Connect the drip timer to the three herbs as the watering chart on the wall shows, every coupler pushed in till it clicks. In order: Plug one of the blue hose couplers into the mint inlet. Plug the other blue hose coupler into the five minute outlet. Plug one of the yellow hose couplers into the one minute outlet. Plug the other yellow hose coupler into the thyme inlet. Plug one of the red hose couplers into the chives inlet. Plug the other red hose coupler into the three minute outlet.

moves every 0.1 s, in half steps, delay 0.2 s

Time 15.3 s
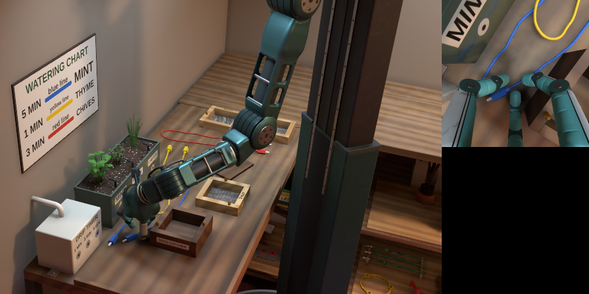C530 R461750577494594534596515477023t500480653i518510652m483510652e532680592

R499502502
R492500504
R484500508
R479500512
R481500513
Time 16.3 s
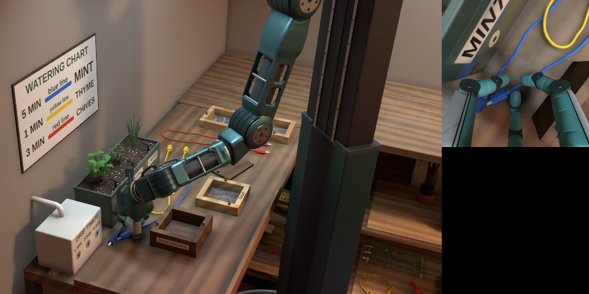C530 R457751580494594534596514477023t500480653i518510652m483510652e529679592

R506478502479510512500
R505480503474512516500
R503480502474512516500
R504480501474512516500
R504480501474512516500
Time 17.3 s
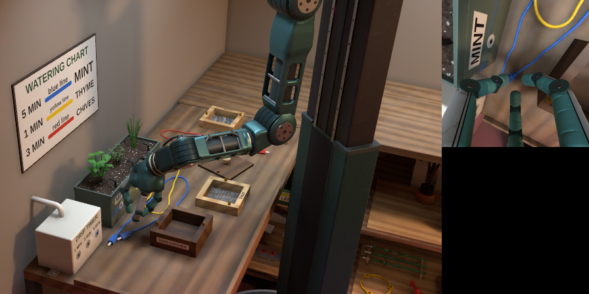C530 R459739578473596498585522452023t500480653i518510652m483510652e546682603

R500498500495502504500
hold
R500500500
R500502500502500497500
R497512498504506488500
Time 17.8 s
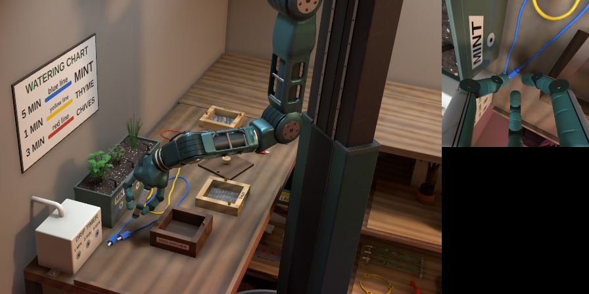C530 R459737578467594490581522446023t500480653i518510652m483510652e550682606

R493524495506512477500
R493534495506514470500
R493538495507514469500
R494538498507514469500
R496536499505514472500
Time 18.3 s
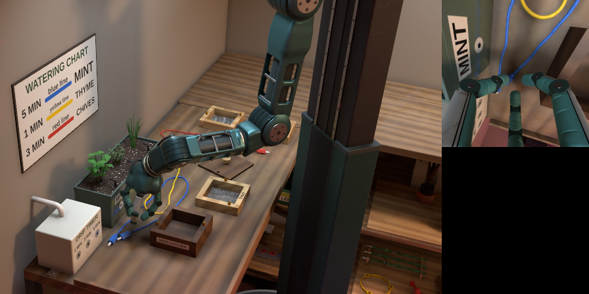C530 R459743578484599496579510440024t500480653i518510652m483510652e542682601

R498530499504508483500
R500524500502502494500
R503520500
R502516501
R500508500
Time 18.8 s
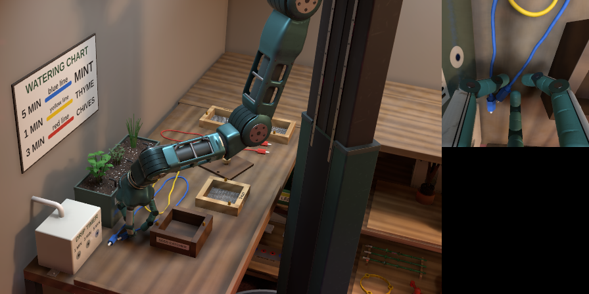C530 R459752578501600500575500434024t500480653i518510652m483510652e529679595

hold
R500504500t500502500i498499500m502499500
Rt500505500i496498500m504498500
hold
Rt500505500i496498500m504498500
Rt500505500i496498500m504498500
Rt500505500i496498500m504498500
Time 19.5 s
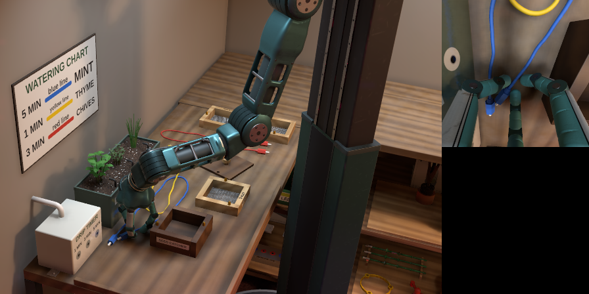C530 R458753578500600500575500434016t500484652i515508652m486508652e529679595

Rt500505500i496498500m504498500
Rt500506500i495497500m505497500
Rt500506499
Rt500502499i494496499m506496499
Ri495497498m507496498
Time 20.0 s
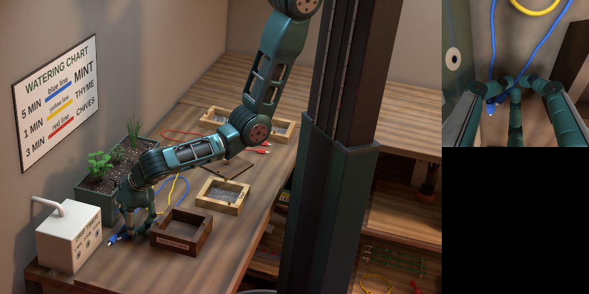C530 R458753578500600500575500434010t500488654i512507654m488507653e529679595

Ri497498498m508496498
Rm507496498
Rm507496499
Rt500504498i496498498m504498498
Rt500512494i486492492m513492491
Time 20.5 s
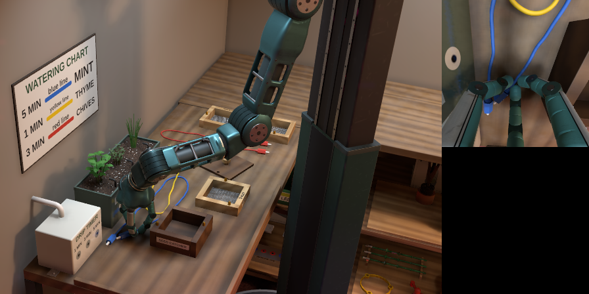C530 R458753577500600500575500434006t500487654i511507654m493504654e529679595

Rt500521489i477487485m522487483
Rt500525485i472484479m528484477
hold
hold
hold
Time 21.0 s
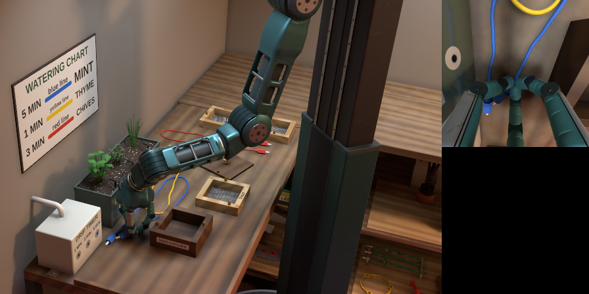C530 R458753578500600500575500434001t500488653i507504652m494503653e529679595

R502492497498514503500
R500480493495528507500
R500468493493538507500t500522488i478487484m525486481
R502464497493544507500t500515492i485492490m517490488
R508468506492550504500t500513494i489493493m514492491
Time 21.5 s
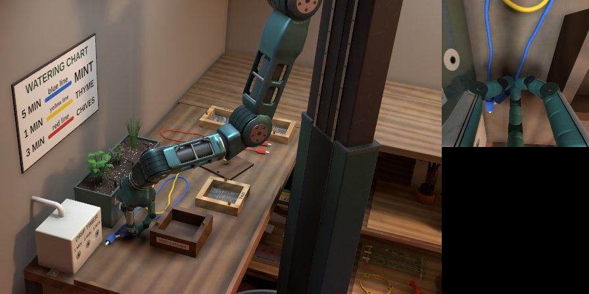C530 R458751577497600499568501427001t500488653i507504652m494503653e529679595

R511474515493554500500
R516484523495556497500t500514493i488493492m515491490
R518494530496556492500t500513494i489494493m514492491
R517500534496552488500
R512506535496546488500
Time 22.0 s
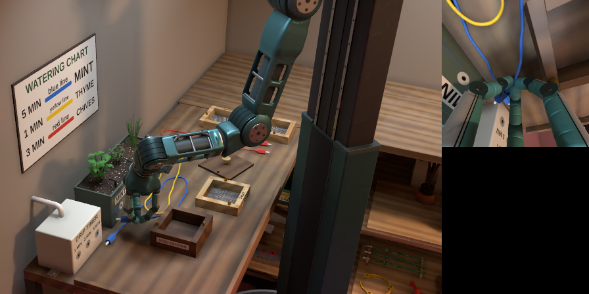C530 R461743579493600495527497404001t500488654i507504652m494504653e528679595

R506508533498538489500
R504508530498530489500
R502504518497516493500
hold
hold
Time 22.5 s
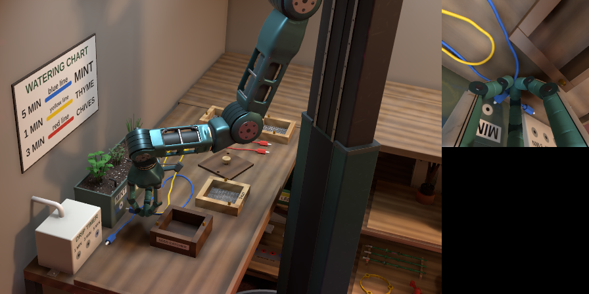C530 R464745589501600493484493402001t500488654i506504652m494504653e523678596

hold
hold
hold
hold
hold
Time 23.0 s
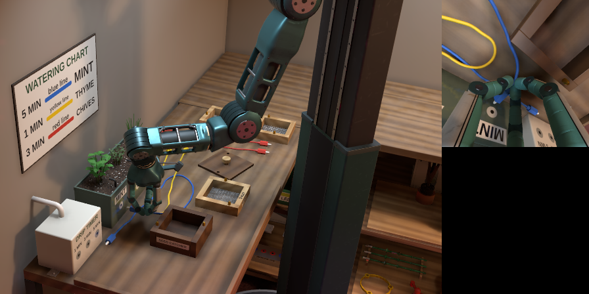C530 R464745589501600492484493402001t500488654i506504652m494504653e523678596

R496496499
R491492499500498500500
R488490499500496500500
R488492499
R490494500500498500500
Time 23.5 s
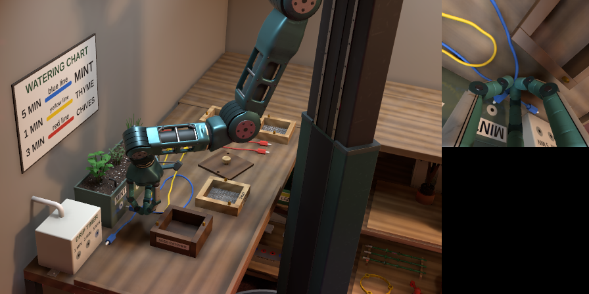C530 R463744589501600492485493401001t500488654i506504652m494503653e522678596

R492498501
R492500501
R492500501
R493500503
R493500503
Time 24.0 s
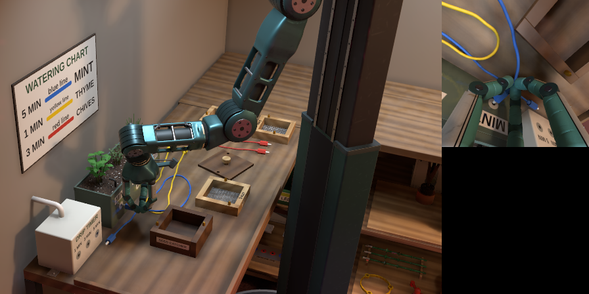C530 R460743589501600492486493401001t500488654i506504652m494503653e519677596

R490500503
R489500505t500514493i488493492m515491490
R490500503t500516491i486492490m518490487
Rt500519490i483490488m520488485
Rt500520489i481489486m522487483
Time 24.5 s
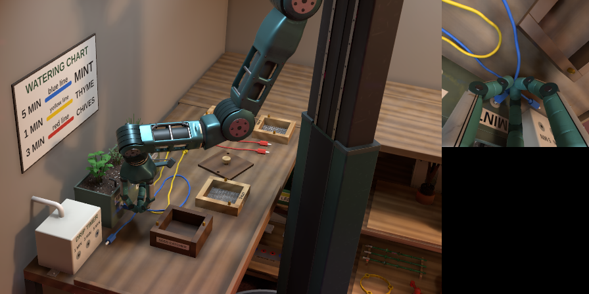C530 R459743589502600492486493401001t500488654i506504652m494503653e518676596

Rt500522487i479488483m524486480
Rt500524486i476486481m527485478
hold
R488498504
R484498506502500504500
R481498506
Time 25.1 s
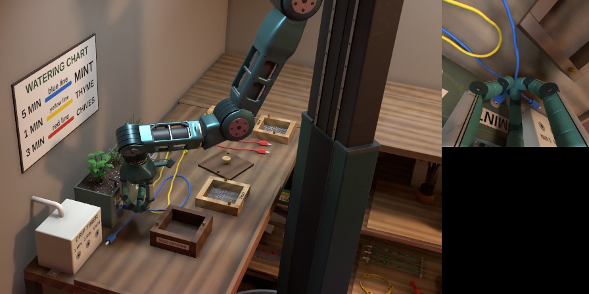C530 R459743589502600492487493401000t500489653i506504651m495503652e518676596

R478498507501502506500
R475498507503502507500
R473496508501500508500
R467496509501500508500
R466496510
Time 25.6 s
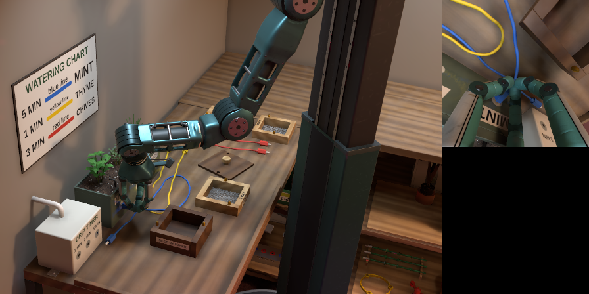C530 R458743590501600494487494401000t500489653i506504651m496503652e517676595

R466496510501502508500
R466496510
hold
hold
R461494507
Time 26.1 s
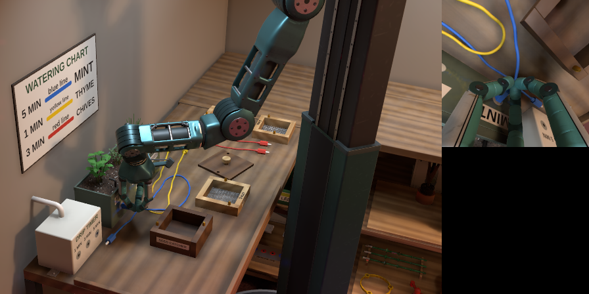C530 R458743590500600494487494401000t500489653i506504651m496502652e517676595

R459494503
R466494503
Ri476486481
R470494508
R470496511
hold
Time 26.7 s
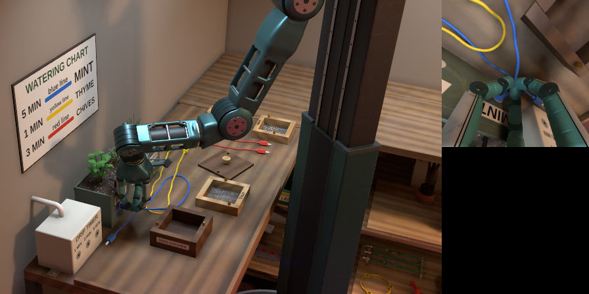C530 R456743590500600494487494401000t500489653i506504651m496502652e516675595

R470498511
R470498508
R468496507
hold
hold
R477498506
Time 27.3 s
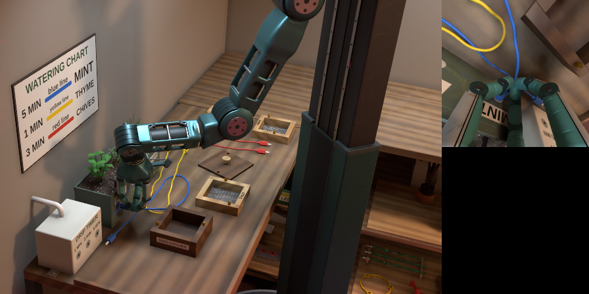C530 R456743590500600494487494401000t500489653i506504651m496502652e516675595

R484498506
R489500505
R496500502
R502502501
R507502500t500523486m525486479
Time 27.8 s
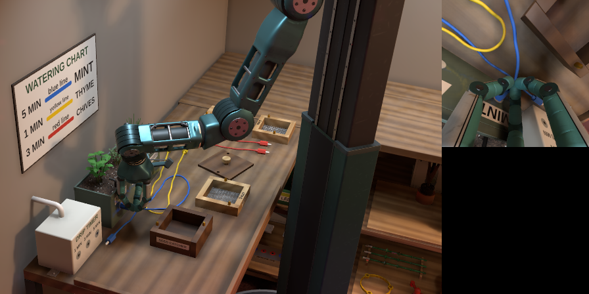C530 R457743590498600494486494401000t500489653i506504651m496502652e518676595

Rt500517490i483490487m517490486
R504500498t500505496i496498496m502499496
Rt500496499i506504501m492505500
Rt500495500i508504502m490506501
Rt500495500i508505502m490506501
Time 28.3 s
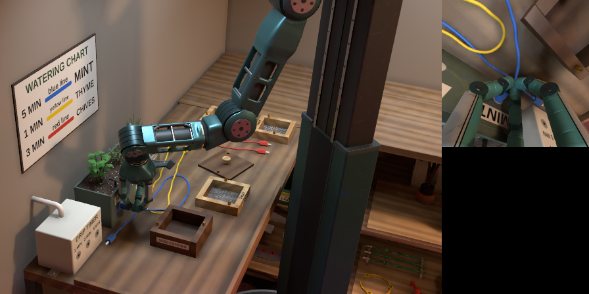C530 R457743590496600494486494401000t500488652i507504651m495503652e520677596

Ri504502501m492504501
Rt500499500m498501500
R502498501
R507486500
R514474500500500503500t500497500i503502500m498501500
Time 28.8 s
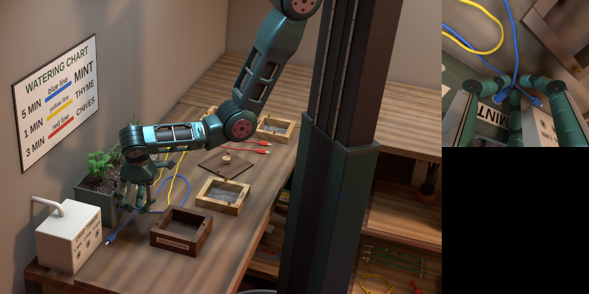C530 R458743590497600494486494401017t500483652i514508652m485509652e520677596

R523474509505500513500m497502500
R529482518510500524500t500497500
R520490514506500519500
hold
hold
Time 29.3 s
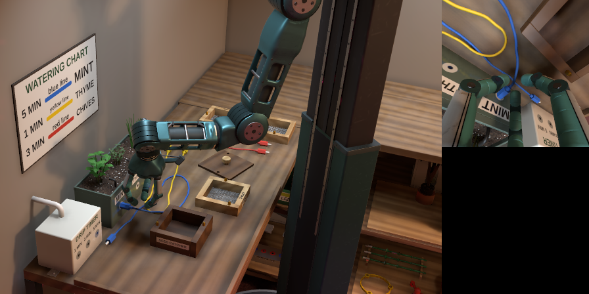C530 R463738592485599499487497401023t500480652i517510652m483510652e532680599

hold
hold
R501496488495510507500t500498500i502501500m499501500
R498494474491520513500
R492498460488524514500
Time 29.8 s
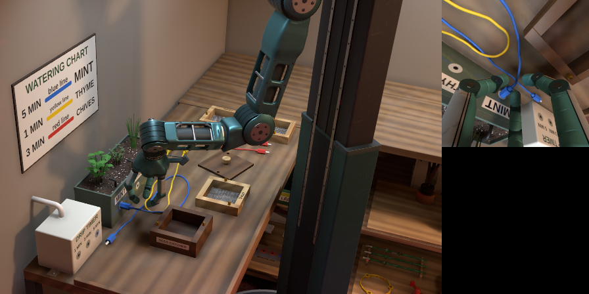C530 R463738592484599499487496401024t500480652i517510653m482510652e532680599

R480504449489526512500
R469510444489530509500
R459514444485532507500
R455518456485530507500
R455518471486528502500
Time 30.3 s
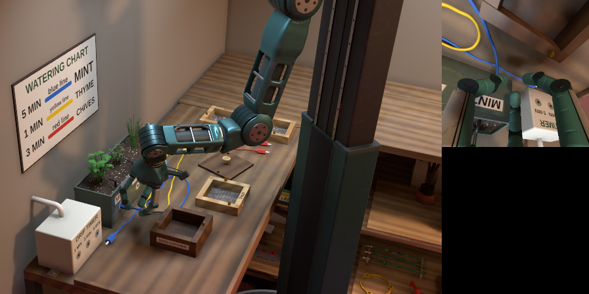C530 R458738581472596495466485407027t500478652i519511653m481511652e528679596

R463518486488528499500
R471516496490524498500
R484510501494514498500
R494502501
hold
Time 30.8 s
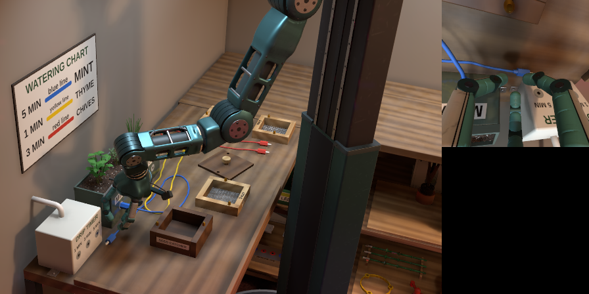C530 R447743574468595492442474423027t500478652i519511653m481511652e515674591

hold
R500510497501498488500
R497522498504498476500
R494526498505498472500
R497526498506500475500
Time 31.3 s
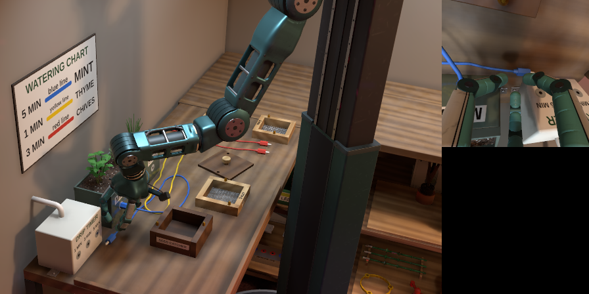C530 R447744574471595492441476423027t500478652i519511653m481511652e513673590

R498524499504500483500
R502520501
R504516501
R504510501
R500506500
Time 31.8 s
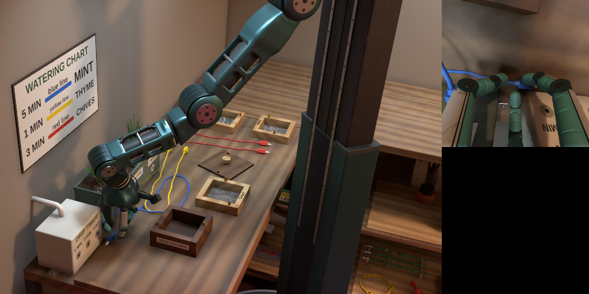C530 R446751573489599496438490422027t500478652i519511653m481511652e497662584

R501502498
R511500495
R523500492
R530500492
R530500492
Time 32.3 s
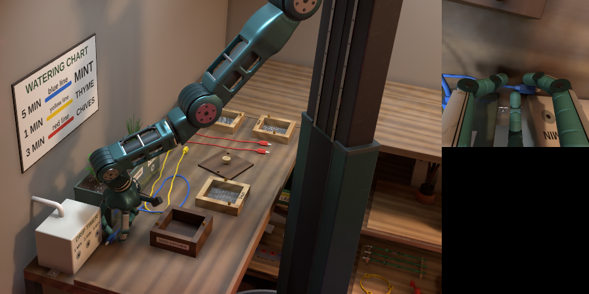C530 R448752573489599496438489422027t500478652i519511653m481511652e497662584

R529500491
R527502490
R527502490
R526500491
R518500495
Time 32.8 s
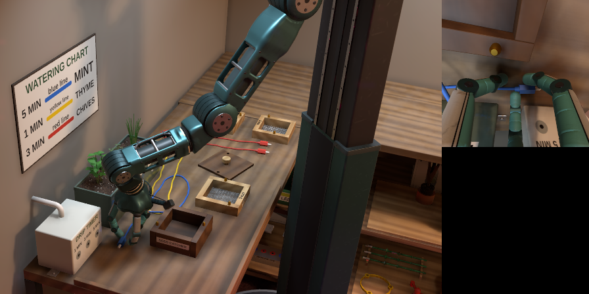C530 R455752570489599496438489422027t500478652i519511653m481511652e507669585

R506498499
R497486500
R493474503500498500500t500502500i499499500m501499500
R496474502502486501500t500505498i493496497m506497497
R497480500503472502500t500501500i499499500m501499500
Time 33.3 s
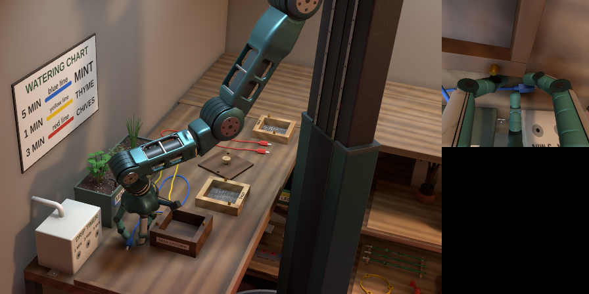C530 R459751569489599496438489422027t500478652i519511653m481511652e511671586

R497480498506458502500t500505498i493496497m506496497
R496478495508450503500t500498501i502501501m498501502
R496478495508446503500
R493480495509444504500i504502502
R495482497511442505500
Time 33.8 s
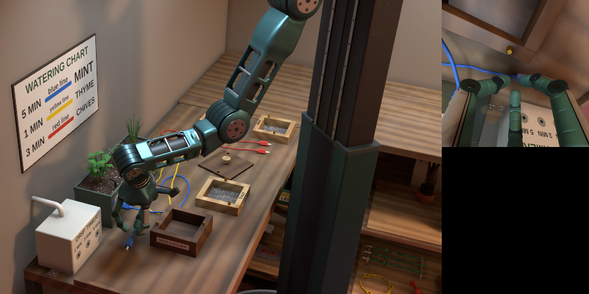C530 R458744569488599496469493405019t500481652i515508651m485509651e516674586

R495484497511442505500
R497486498511442505500
R498490499509442504500
R499496502509442504500
R500500503511442505500
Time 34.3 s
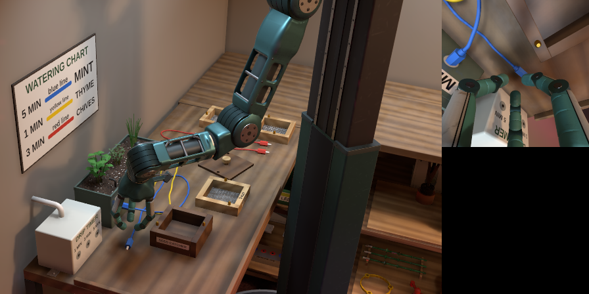C530 R456740568486599499518501402024t500479652i517510653m482510653e522676588

R502502504510442507500
R501504506508442506500
R503508507508442506500
R505512506507444507500
R505514506504446508500
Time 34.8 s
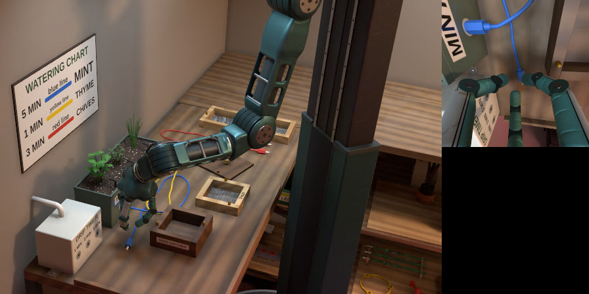C530 R456740569482598499571512430024t500479652i517510653m482510653e534680595

R504514508503450507500
R503512507501456506500
R502510504498464506500
R500504500499480504500
R500502500
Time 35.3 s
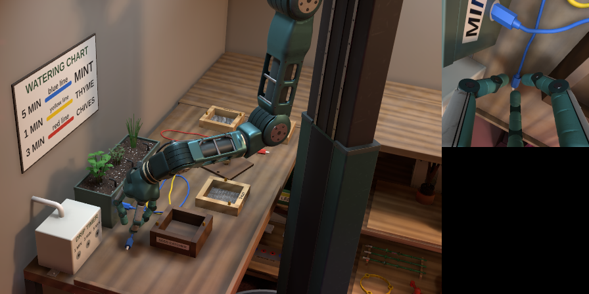C530 R457743571479598494593518467024t500479652i517510653m482510653e542682601

hold
hold
R501510506505498489500
R502518511513494478500
R500522507516494474500
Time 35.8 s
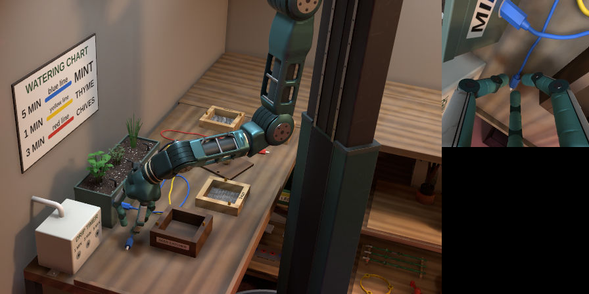C530 R457744571479597492595519476024t500479652i517510653m482510653e543682602

R498524503514496476500
R499524502510498485500
R502524501503498495500
R502520501
R500516500
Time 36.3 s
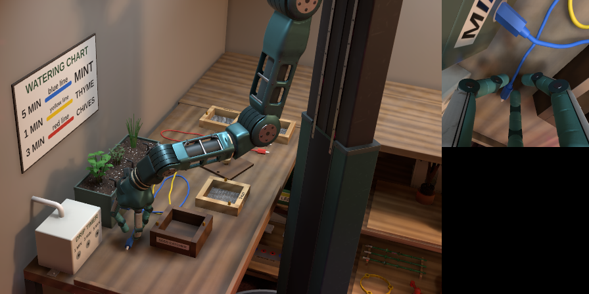C530 R458750573497600503598504481024t500479652i517510653m482510653e535681598

hold
R500504500
Rt500503500i497498500m502499500
Rt500505500i495497500m504498500
hold
Rt500505500i495497500m504498500
